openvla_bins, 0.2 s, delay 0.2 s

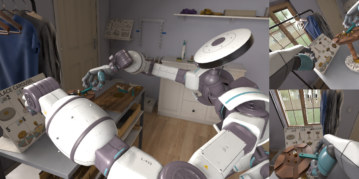R -242 4 1061, -37 92 -13, -84 -27 48, 15, tips 26 33 133, 27 82 136, 9 55 84. L -382 113 764, -27 78 57, 64 59 -50, 0, tips 45 -96 117, 40 -136 150, 7 -49 81. Base. Camera 1469, 4 -93 -37

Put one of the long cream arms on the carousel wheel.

128 128 128 128 128 128 32 128 128 128 128 128 128 128 127 129 128 128 128 128 128 128 0 128 128 128 128 128 128 128 128 128 128 128 128
